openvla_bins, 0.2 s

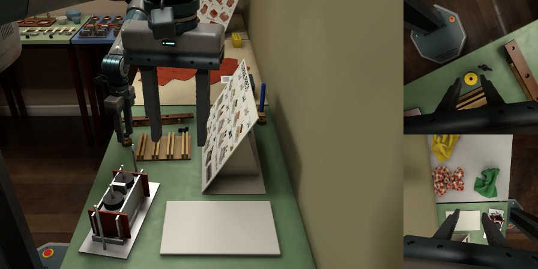R -35 -1 571, 1 84 55, -98 -9 17, 60. L -272 0 1325, 1 84 54, 31 -52 80, 51. Base. Camera 758, -1 -84 -54

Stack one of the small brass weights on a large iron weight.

128 128 128 128 128 128 120 129 141 137 128 128 128 102 128 128 128
